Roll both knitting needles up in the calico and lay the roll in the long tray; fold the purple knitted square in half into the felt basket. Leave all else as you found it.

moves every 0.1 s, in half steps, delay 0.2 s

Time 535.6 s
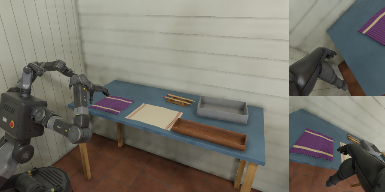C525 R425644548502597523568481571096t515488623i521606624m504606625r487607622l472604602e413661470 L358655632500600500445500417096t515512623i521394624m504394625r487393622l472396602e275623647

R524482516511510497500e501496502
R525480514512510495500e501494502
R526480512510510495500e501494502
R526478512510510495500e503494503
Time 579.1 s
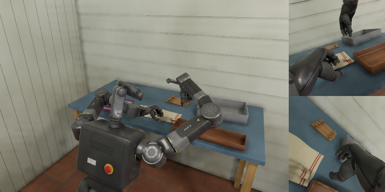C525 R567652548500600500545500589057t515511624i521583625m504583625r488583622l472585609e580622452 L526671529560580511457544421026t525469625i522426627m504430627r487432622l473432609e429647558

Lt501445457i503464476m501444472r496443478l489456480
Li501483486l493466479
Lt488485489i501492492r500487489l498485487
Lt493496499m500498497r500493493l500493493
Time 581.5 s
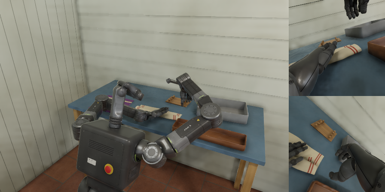C525 R567652548500600500545500589057t515511624i521583625m504583625r488583622l472585609e580622452 L535690551559580513459544420029t555396574i527357597m504347602r482355598l458380588e426659560

Lr500499498l502498498e501488498
Lr500498498
hold
Lr500499498
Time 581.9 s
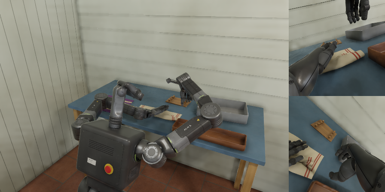C525 R567652548500600500545500589057t515511624i521583625m504583625r488583622l472585609e580622452 L535686551560579513459544420029t555396574i527357597m504347602r483356599l460377586e425656560

Lr500498498
hold
Lr500498497
Lr500498498
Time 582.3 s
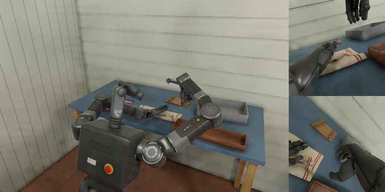C525 R567652548500600500545500589057t515511624i521583625m504583625r488583622l472585609e580622452 L535686551560579513459544420029t555396574i527357597m504347602r483356599l460377585e425656560

hold
Lr499499498
Lr499498498
hold
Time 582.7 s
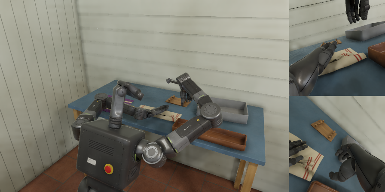C525 R567652548500600500545500589057t515511624i521583625m504583625r488583622l472585609e580622452 L535686551560579513459544420029t555396574i527357597m504347602r483355598l460377585e425656560

Lr500499498
Lr500498498
hold
Lr500499498
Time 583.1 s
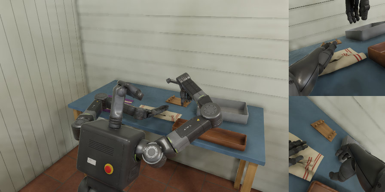C525 R567652548500600500545500589057t515511624i521583625m504583625r488583622l472585609e580622452 L535686551560579513459544420029t555396574i527357597m504347602r482356599l460377585e425656560

Lr500498498
hold
L496496493r500499498
L486494462500504500500r500498498
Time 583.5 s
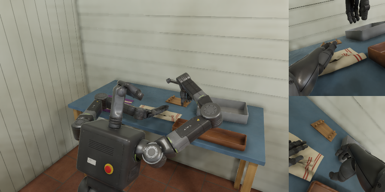C525 R567652548500600500545500589057t515511624i521583625m504583625r488583622l472585609e580622452 L535686551560579513459544420029t555396574i527357597m504347602r482356599l460377585e425656560

L478492435500508500500
L472500429r500499498e509500499
L475512444r500498498
L486526471
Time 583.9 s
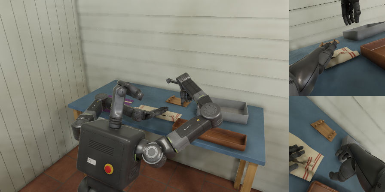C525 R567652548500600500545500589057t515511624i521583625m504583625r488583622l472585609e580622452 L532685542560579511457544421029t555396574i527357597m504347602r482355598l460377585e426656560

L497530497r500499498
L508520521r500498498
L515508534e493502502
L517504539r500498497e493498502
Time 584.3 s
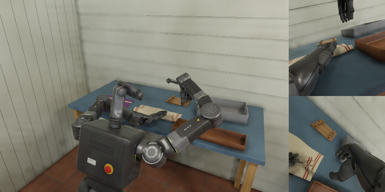C525 R568652548500600500545500589057t515511624i521583625m504583625r488583622l472585609e580622452 L530690538560579511457544422029t555396574i527357597m504347602r483356599l461376583e427659560

L519504539r500498498l498503503e496500501
L519504539
L517504539r500499498l498503503
L517504541r500498498
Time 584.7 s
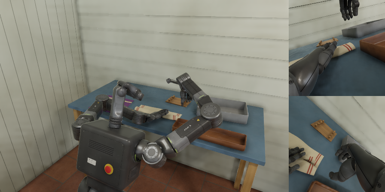C525 R568652548500600500545500589057t515511624i521583625m504583625r488583622l472585609e580622452 L534691546560579512456544422029t555396574i527357597m504347602r483355598l461376584e426659560

L517502539
L511490526r500499498
L503476511r499498498e498484499
L498466501e496476499
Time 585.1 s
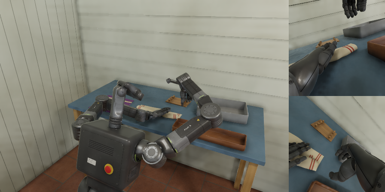C525 R568652548500600500545500589057t515511624i521583625m504583625r488583622l472585609e580622452 L538692553559580512456544422029t555396574i527357597m504347602r483355598l460378586e426659560

L497468497r500499498l500499499
L497482495r500498498l501499499
Ll501499499
L498496499r500499498
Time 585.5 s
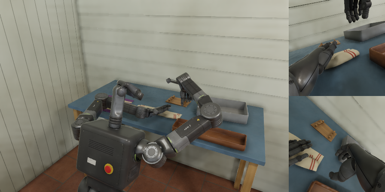C525 R567652548501600500545500589057t515511624i521583625m504583625r488583622l472585609e580622452 L538686554560579511456544421029t555396574i527357597m504347602r482356599l459378586e426656560

Lr500498498
L498496493500502500500
L497494468500506500500r500499498
L494492446500510500500r500498498
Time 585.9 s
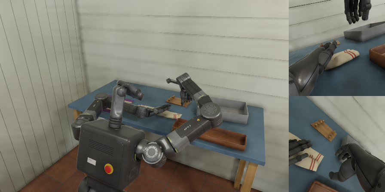C525 R568652548500600500545500589057t515511624i521583625m504583625r488583622l472585609e580622452 L538686553560579511456544421029t555396574i527357597m504347602r482356599l460378585e426655560

L489502446500508500500
L486514464r500499498e504508501
L490526484r500498498e502512501
L499528502
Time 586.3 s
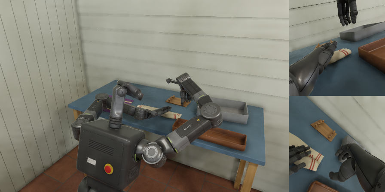C525 R567652548500600500545500589057t515511624i521583625m504583625r488583622l472585609e580622452 L537686544560579508452544424029t555396574i527357597m504347602r483355598l460378585e427656560

L512518522r500498497
L522510538r500498498
L525504547e504504499
L526504550r500499498e506500500
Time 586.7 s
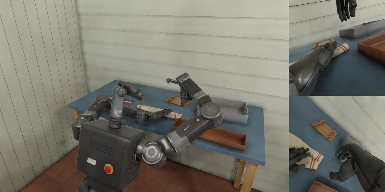C525 R567652548501600500545500589057t515511624i521583625m504583625r488583622l472585609e580622452 L538691546560579508452544424029t555396574i527357597m504347602r483356599l461376584e427658560

L525502547r499498498l499501502e506502500
L523500542l498501502e509502499
L515490527r500499498
L507480512r500498498l498501501
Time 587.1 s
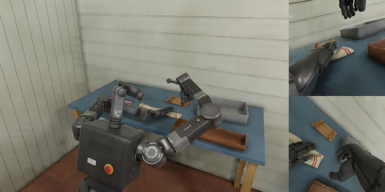C525 R568652548500600500546500589057t515511624i521583625m504583625r488583622l472585609e580622452 L544691556560580508452544424029t555396574i527357597m504347602r482356599l461376584e428658560

L499470502499500498500
L497468497r500499498l500499499
L495478496r500498498l501499498
hold
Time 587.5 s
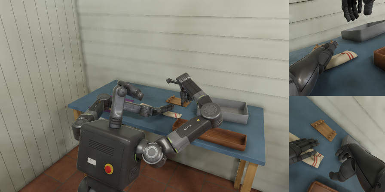C525 R568652548500600500545500589057t515511624i521583625m504583625r488583622l472585609e580622452 L546688559560580508452544424029t555396574i527357597m504347602r482355598l459377585e429656559

Lr500499498
Lr500498498l500499499
hold
Lr500499498
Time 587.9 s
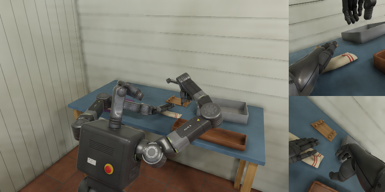C525 R567652548500600500545500589057t515511624i521583625m504583625r488583622l472585609e580622452 L546686559560579508452544424029t555396574i527357597m504347602r483356599l460378586e429655559

Lr500498498l500499498
L496496499
Lr500499498
Lr500498498l500499499
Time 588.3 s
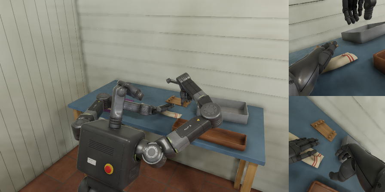C525 R567652548500600500545500589057t515511624i521583625m504583625r488583622l472585609e580622452 L546686559560579508452544424029t555396574i527357597m504347602r483356599l460377586e429655559

hold
Lr499498497l499498498
L494496479500504500500r499498498l499498498
L484492449500512500500e491492501
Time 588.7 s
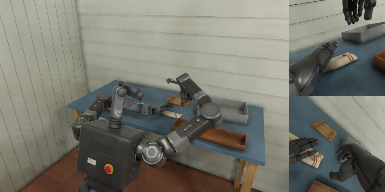C525 R568652548500600500545500589057t515511624i521583625m504583625r488583622l472585609e580622452 L545686559560579508452544424029t555396574i527357597m504347602r483355598l460377586e428655559

L477496439500514500500e487494502
L474506450r500500499l500501500e489504501
L482520469r500501500l500501501e496516501
L493528489r500501501e502522501
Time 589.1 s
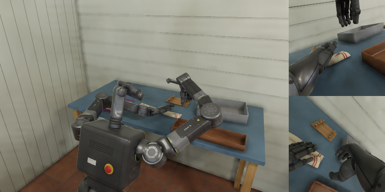C525 R567652548500600500545500589057t515511624i521583625m504583625r488583622l472585609e580622452 L542685550561579504447544427029t555396574i527357597m504347602r482354596l460376584e427654560

L505526510e504520501
L515514526e506510500
L522504532l500502502e509504499
L523502534e511504497
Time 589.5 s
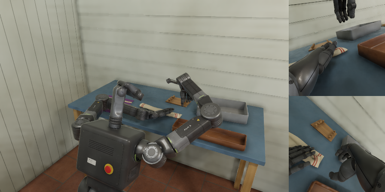C525 R568652548500600500546500589057t515511624i521583625m504583625r488583622l472585609e580622452 L542690549561579504447544428029t555396574i527357597m504347602r482355597l461375583e427657560

L523504534l499502502e513504498
L522504536e513502498
L520504536
L520502536l498502502
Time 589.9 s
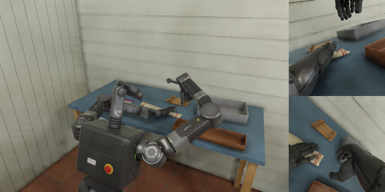C525 R567652548500600500545500589057t515511624i521583625m504583625r488583622l472585609e580622452 L547691556560580504447544428029t555396574i527357597m504347602r482355597l461377585e429658559

L517494526
L510480516
L501470504
L497464497l501499500
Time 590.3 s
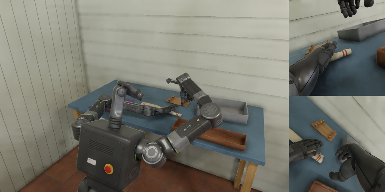C525 R568652548500600500545500589057t515511624i521583625m504583625r488583622l472585609e580622452 L551691562560580504447544428029t555396574i527357597m504347602r482355597l459378586e431658559

L495474496l501499499
Le500488500
L498496499
Ll500501501
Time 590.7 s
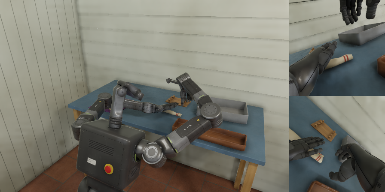C525 R567652548501600500545500589057t515511624i521583625m504583625r488583622l472585609e580622452 L551686562561579504447544427029t555396574i527357597m504347602r482355597l460378587e431655559

Ll500498497
hold
L494496494
L479494479
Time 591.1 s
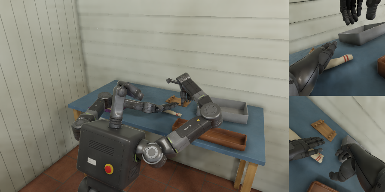C525 R568652548500600500545500589057t515511624i521583625m504583625r488583622l472585609e580622452 L551686562561579503447544427029t555396574i527357597m504347602r482355597l461380589e431653559

L469496465501498498500
L467504463
L476514470
L488524486e498512501
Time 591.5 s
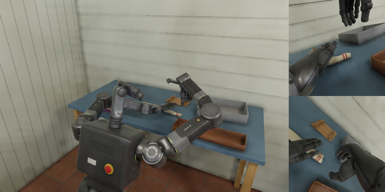C525 R567652548500600500545500589057t515511624i521583625m504583625r488583622l472585609e580622452 L547685557561579504448544427029t555396574i527357597m504347602r482355597l461380589e429654559

L501528502
L514520521
L523514534l499501500
L529510542l497501500
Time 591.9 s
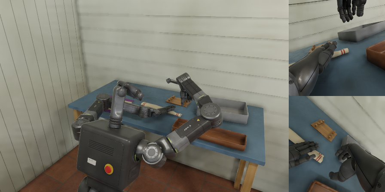C525 R567652548500600500545500589057t515511624i521583625m504583625r488583622l472585609e580622452 L546689556562579505448545427029t555396574i527357597m504347602r482355597l462377586e428657560

L530510545l496501500e523502494
L530510545l496501499e523500494
L525506541l496499497
L515496526l497500497
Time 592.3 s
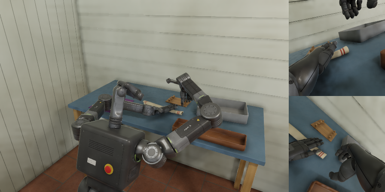C525 R568652548500600500545500589057t515511624i521583625m504583625r488583622l472585609e580622452 L552690564561579506448545428029t555396574i527357597m504347602r482355597l462378586e431657559

L507482512l497499496
L499468502l498499496
L497466497l501500500
L495480496l502501502
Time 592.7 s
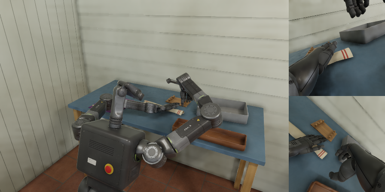C525 R568652548500600500545500589057t515511624i521583625m504583625r488583622l472585609e580622452 L555689569561579504448544427029t555396574i527357597m504347602r482355597l458377583e434656558

L497492497500500500500l502501503
L498498499l501501503
Ll500500501
R498498493t500502500i500499500r500499500l500498500 L496492501499500502500
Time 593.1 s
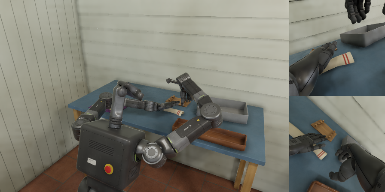C525 R568652548500600500545500589057t515511624i521583625m504583625r488583622l472585609e580622452 L555686569561579504448544427029t555396574i527357597m504347602r482355597l460377585e434654558

R501498469t500507500i500497500m500498500 L487472509499498510500
R505498443t500501500i500499500m500499500 L478450518498498520500e499426489
R507498429t500507500i500496500m500497500 L474434523498496529500e504406480
R506500425t500498500i499500500m500499500 L474428523498496533500e510410474
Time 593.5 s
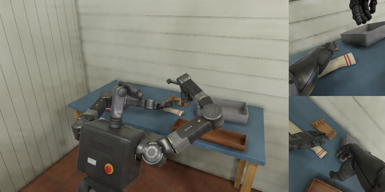C525 R568652544501600500545500589052t515514624i521581625m504582625r488582622l472583609e581622450 L553683570557582504446541426029t555396574i527357597m504347602r482355597l460378586e434651558

R508502427i500501500 L482424518498496535500
R508502427499502502500 L485428514496496534500
R508502427 L477444520496496534500
R508500427 L461468532496498532500
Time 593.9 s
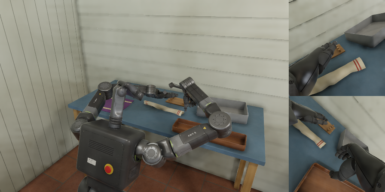C525 R570653529501600500546499589052t515514624i521581625m504580625r488582622l472583609e585625437 L549669575537593504441527424029t555396574i527357597m504347602r482355597l460377586e435633553

R507500431e512530447 L449490545496498532500
R506498439 L445502548496496532500
R503500463 L452508542498496529500
L461510532499498523500
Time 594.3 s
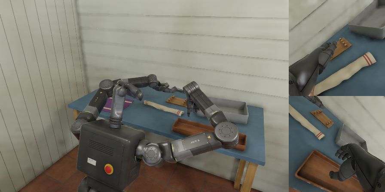C525 R572653514500600501546500589053t515513624i521581625m504581625r488582622l472583609e588630424 L540663582514599501438510422029t555396574i527357597m504347602r482355597l460377586e439628550

L475508520
L489502507501500504500
hold
hold
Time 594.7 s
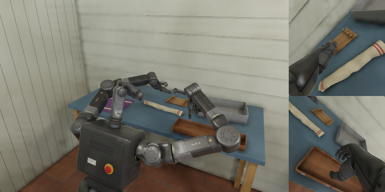C525 R573654511500600500546500589053t515513624i521581625m504581625r488582622l472583609e589632420 L533666588501600500438500421029t555396574i527357597m504347602r482355597l460377586e441628549

hold
hold
Lt504502502i499502503m500500501
Lt520521513i498511511m500507507r501503503l501500500
Lt520550532i496522520m500519516r502512511l503503504
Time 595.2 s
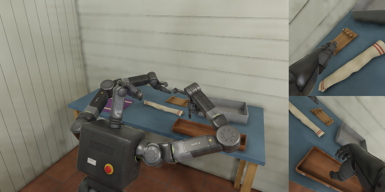C525 R573653511500600500546500589053t515513624i521581625m504581625r488582622l472583609e589632420 L533665588500600500438501421030t556396574i527357597m504347602r482355597l460377586e441628549

Lt495577544i495529521m500535520r504519516l505507508
Lt451589536i497521513m500533514r504524516l509514513
Lt446564518i498516508m500523507r503525513l509514512
Lt460536501m500512502
